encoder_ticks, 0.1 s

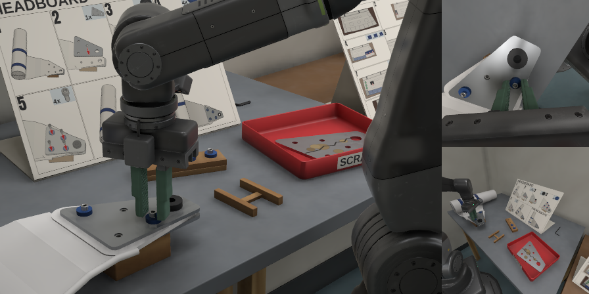R joints -63 6 104 0 69 -71, 262 253 75, 0 0 -100, -72 -69 0, 19. Torso joints 319. Base. Camera -519 575 530, 81 -44 -40, -47 -88 1
1333,2119,3236,2049,2836,1241,19,319,0,0,2048

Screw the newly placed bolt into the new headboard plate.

1334,2119,3237,2049,2836,904,19,319,0,0,2048
